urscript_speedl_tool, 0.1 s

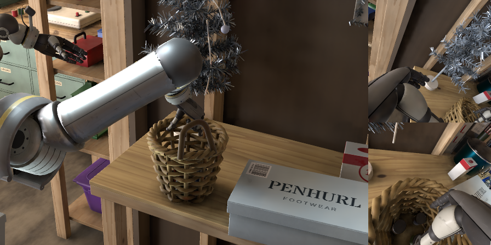R 15 728 1307, -23 97 8, 97 22 11, 53, tips 13 -6 104, 13 82 106, 5 37 63, -9 33 56, -18 32 50. L -302 573 1461, 81 38 -45, -36 -29 -89, 81, tips 13 10 103, 18 -89 104, 3 -89 105, -11 -90 102, -24 -88 86. Camera 915, 1 47 88, 100 -1 0

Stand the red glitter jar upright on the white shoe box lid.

speedl(in_tool([0.005, 0.027, 0.138, 0.00, 0.00, 0.00]), a=5) # right
rq_move(125) # right
set_thumb([0.000, 0.000, 0.000]) # right
set_index([0.000, -0.025, -0.007]) # right
set_middle([0.000, 0.000, 0.000]) # right
set_ring([0.000, 0.000, 0.000]) # right
set_little([0.000, 0.000, 0.000]) # right
speedl(in_tool([0.000, 0.000, 0.000, 0.00, 0.00, 0.00]), a=5) # left
rq_move(0) # left
set_thumb([0.000, 0.000, 0.000]) # left
set_index([0.000, 0.000, 0.000]) # left
set_middle([0.000, 0.000, 0.000]) # left
set_ring([0.000, 0.000, 0.000]) # left
set_little([0.000, 0.000, 0.000]) # left
